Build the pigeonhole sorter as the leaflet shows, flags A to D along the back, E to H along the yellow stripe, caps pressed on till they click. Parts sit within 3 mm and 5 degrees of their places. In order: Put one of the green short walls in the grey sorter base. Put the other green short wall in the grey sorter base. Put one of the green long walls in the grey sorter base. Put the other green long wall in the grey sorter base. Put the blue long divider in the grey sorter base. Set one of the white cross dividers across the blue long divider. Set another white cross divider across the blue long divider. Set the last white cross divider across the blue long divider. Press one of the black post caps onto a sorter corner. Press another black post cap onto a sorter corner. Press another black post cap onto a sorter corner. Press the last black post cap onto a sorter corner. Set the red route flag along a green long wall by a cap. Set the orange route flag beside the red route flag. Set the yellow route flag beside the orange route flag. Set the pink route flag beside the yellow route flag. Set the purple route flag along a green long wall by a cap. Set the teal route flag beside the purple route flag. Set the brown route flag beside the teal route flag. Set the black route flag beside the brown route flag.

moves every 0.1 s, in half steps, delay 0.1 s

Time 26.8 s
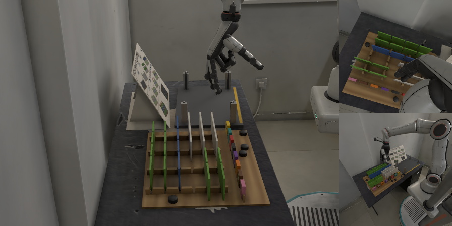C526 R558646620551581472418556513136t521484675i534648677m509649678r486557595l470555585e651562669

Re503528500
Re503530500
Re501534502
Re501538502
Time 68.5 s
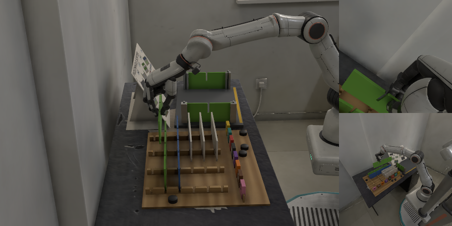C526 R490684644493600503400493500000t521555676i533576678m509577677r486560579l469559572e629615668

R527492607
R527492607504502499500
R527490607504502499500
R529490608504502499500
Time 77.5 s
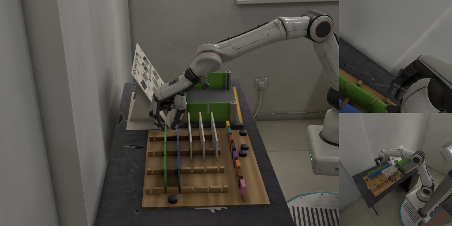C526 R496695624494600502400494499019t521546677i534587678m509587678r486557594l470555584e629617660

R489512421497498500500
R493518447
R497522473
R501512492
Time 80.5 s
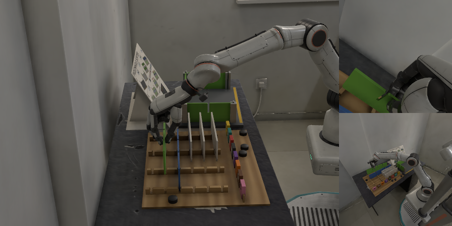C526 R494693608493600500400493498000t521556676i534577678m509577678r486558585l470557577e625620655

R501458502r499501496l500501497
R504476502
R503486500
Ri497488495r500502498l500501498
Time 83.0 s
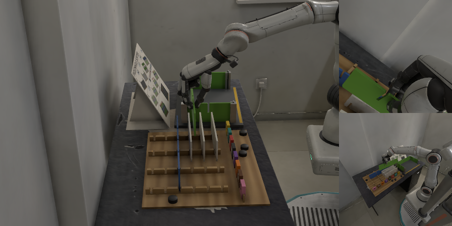C526 R522681648492600504400492500000t521556676i534577678m509577678r486560579l469560572e660604673

R566496594504502499500
R562496595506502498500
R558496596i497489496m498486493
R556494597506502498500
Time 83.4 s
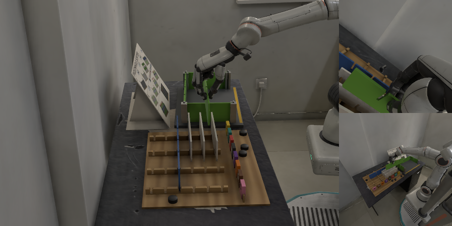C526 R538681671492599507400492501000t521556676i534577678m509577678r486560579l469560572e679604676

R556496600
R552496601506502498500
R547496602
R545494602506502498500
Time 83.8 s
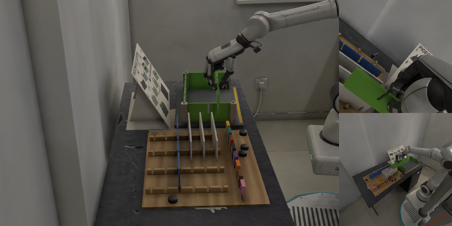C526 R549680692492599509400492502000t521556676i533578678m508577678r486560579l469560572e688605672

R543496606506502498500
R542496605506502498500
R540498606
R539498604506502498500
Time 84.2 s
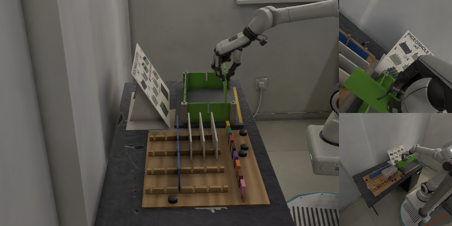C526 R557680712492599511400492502000t521556676i533578678m508577678r486560579l469560572e689605669

R534504596
R528512577
R518520554504502499500
R511522530
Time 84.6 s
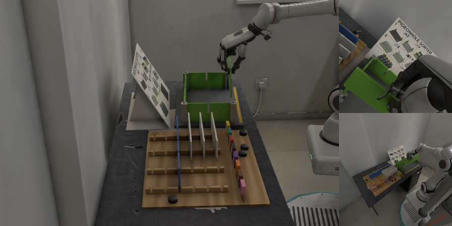C526 R564681732493599513400492502000t521556676i533578678m508577678r486560579l469560572e684605667

R505514512t502526490
hold
R500498500
hold
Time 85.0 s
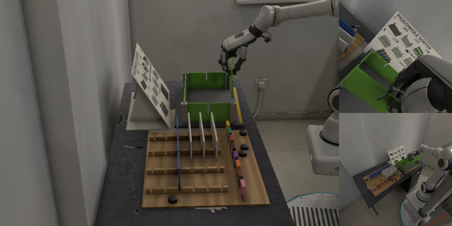C526 R565684736493599514400492503000t520556676i533577678m508577678r486560579l469560572e683604668

hold
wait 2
R499500498
hold
hold
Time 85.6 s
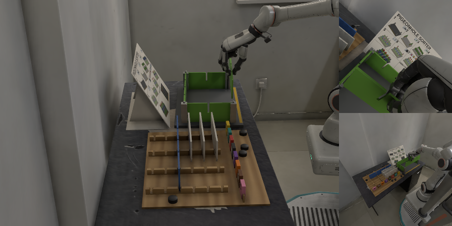C526 R565684736493599514400493503000t520556676i533578678m508577678r486560579l469560572e683604668

hold
R503498497500496500500
R505500496503494500500
R504504499503496500500
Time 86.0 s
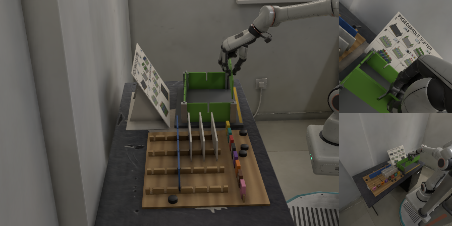C526 R565684735493599514400493501000t520556676i533578678m508577678r486560579l469560572e683604668

R503508497
hold
hold
hold
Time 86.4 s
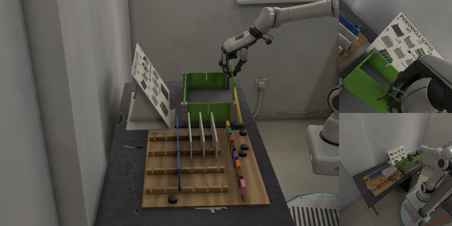C526 R566686735493599515400493500000t520556676i533578678m508577678r486560579l469560572e683604668

R500508500
R500516500
R500518500
R501514502
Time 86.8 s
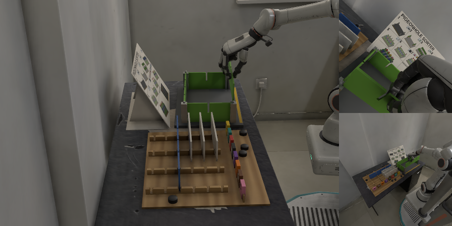C526 R566688735493599515400493500000t520556676i533578678m508577678r486560579l469560572e682604668

R503508500
hold
hold
hold
R500502503497500500500
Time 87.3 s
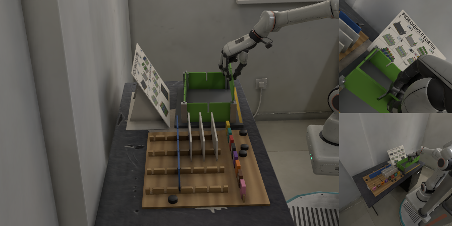C526 R566690735493599515400492500000t520556676i533578678m508577678r486560579l469560572e682604668

R500506506493500501500t501526490m500485492
R500508506493500501500
R501506504494500500500
R501502502
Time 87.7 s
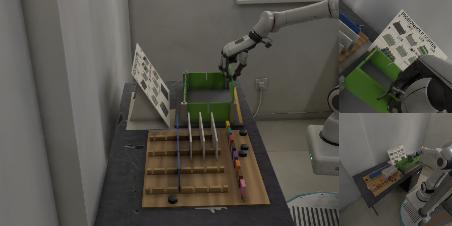C526 R566691736492599511400492500000t521556676i533577678m510577678r486560579l469560572e680604670

hold
hold
R501510502500500500500
R501522502
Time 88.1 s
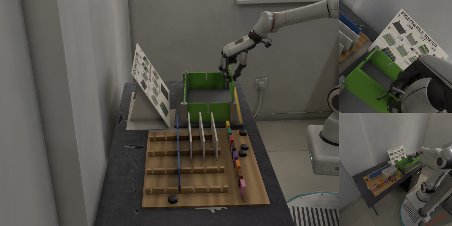C526 R566691736493599510400493501000t521556676i533577678m510577678r486560579l469560572e679604670

R503532500499500498500
R502534499
R500530497
R500524494
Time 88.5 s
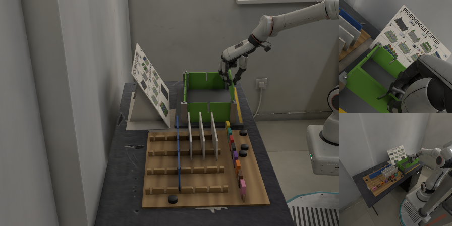C526 R566697737493599509400493501000t520556676i533577678m510577678r486560579l469560572e678604672

R502514496
hold
hold
hold
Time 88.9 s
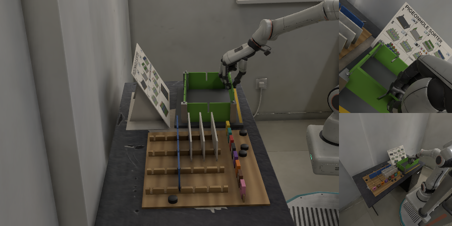C526 R566700736493599509400493501000t520556676i533577678m510577678r486560579l469560572e677604672

R500514497
R502530499
R502540499
R502538499
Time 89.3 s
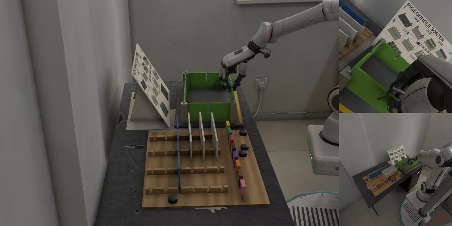C526 R566706736493599509400493501000t520556676i533577678m510577678r486560579l469560572e675604674

R502532499
R502524499
R502512499
hold
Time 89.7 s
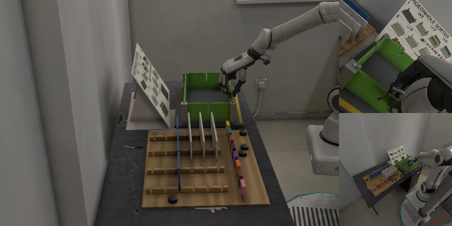C526 R566711736493599509400493501000t520556676i533577678m510577678r486560579l469560572e674603675

hold
R500500500t501513495i499495498m498492496
R500498500t500499500i500499500m500499500
R500496500i500501500m500501500
R500494500t500499500i500502500m501502500
R500480500t500499500i500502500m500502500
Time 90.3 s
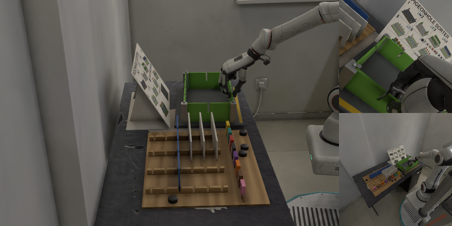C526 R566711736493599509400493501004t520553677i533579678m510578678r486560579l469560572e674603675

R499464496t500498500i500503500m500502500
R489452475t500493500i500507500m500508500r500500504l501498504
R475452450t501494500m499507500r500498505l500498504
R462466427497500500500r500496506l501497508
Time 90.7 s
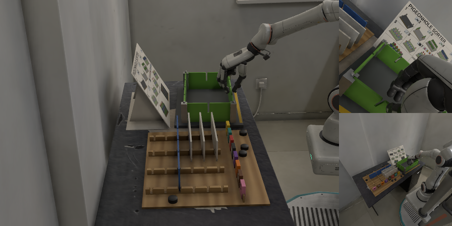C526 R563702731493599509400493501017t520548677i533586678m510586678r486560583l469558575e678604672

R456482411m499501500r500498507l500499505
R454492405497498500500r500499506l500500504
R451494402r500501505l501500502
R451494402497498503500r500500503l501500502
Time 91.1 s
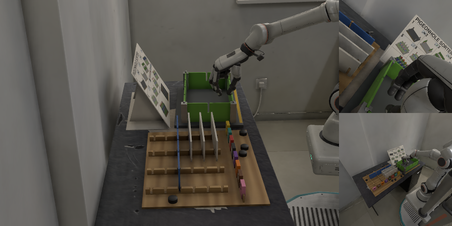C526 R555699713494600508400494501019t521547677i533587678m509587678r486557590l469557581e680604672

R451494402i501500500r500500503l501500502
R451494402496498501500l500500502
R451494402496498501500l500499502
R451494402
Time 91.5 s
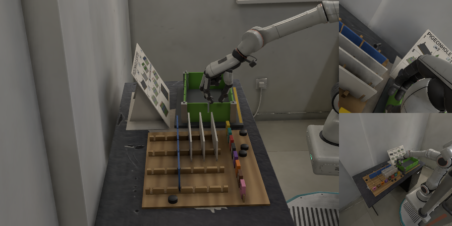C526 R544698692494600507400494500019t521546677i534587678m509587678r486557594l469556583e678604675

R452494401494500502500l501499501
R452496403
R452496403496498501500
R452496403496498501500
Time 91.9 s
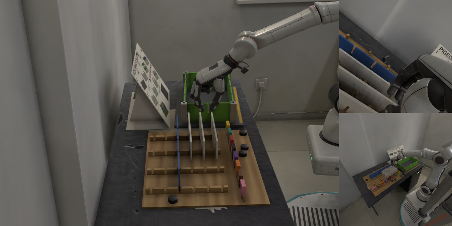C526 R533697671494600505400494500019t521546677i534587678m509587678r486557594l470555585e670603676

R452494403
R452494403496498501500
R452494403
R454494405494498502500
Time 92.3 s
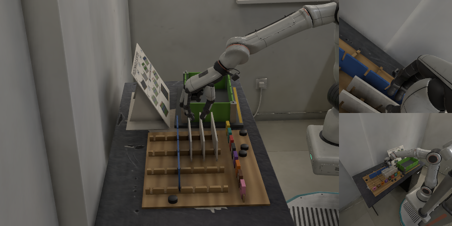C526 R523696650495600504400495499019t521546677i534587678m509587678r486557594l470555585e658605673

R454494405
R453496408
R452498406
R457504415497500503500
